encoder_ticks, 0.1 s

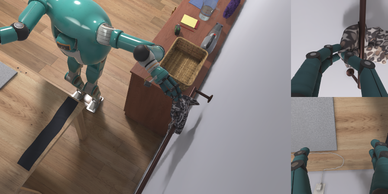R joints 119 -3 99 60 88 107 57, 582 -241 353, 0 0 -100, 0 100 0, 126, tips 0 -75 146, 12 74 147, -12 74 147. L joints 140 117 -84 94 32 -96 45, 301 751 681, 28 93 -24, -7 -23 -97, 0, tips 0 7 146, 12 -4 147, -12 -5 147. Torso joints 474. Camera 806 723 1518, -46 -9 -89, -49 86 17
3401,2014,3169,2729,3049,3267,2693,126,0,-75,146,12,74,147,-12,74,147,3636,3379,1092,3112,2417,960,2562,0,0,7,146,12,-4,147,-12,-5,147,474

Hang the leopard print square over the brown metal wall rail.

3402,2014,3168,2730,3049,3268,2692,126,0,-75,146,12,74,147,-12,74,147,3688,3424,1022,3236,2424,916,2620,0,0,-6,140,12,5,143,-12,5,143,474
